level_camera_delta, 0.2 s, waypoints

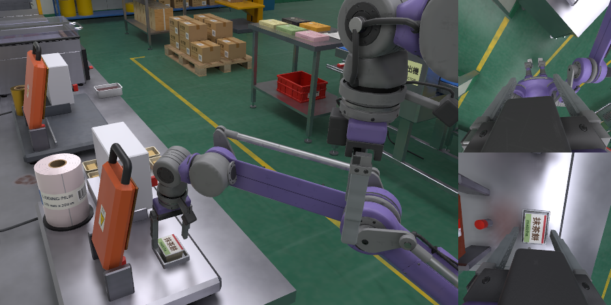R -145 688 840, -11 98 18, 88 1 48, 68. L 157 320 444, 0 100 0, 28 0 96, 80. Camera 1653, 0 47 88, 100 0 0

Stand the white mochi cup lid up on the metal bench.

R500519501501500498500 L501500500
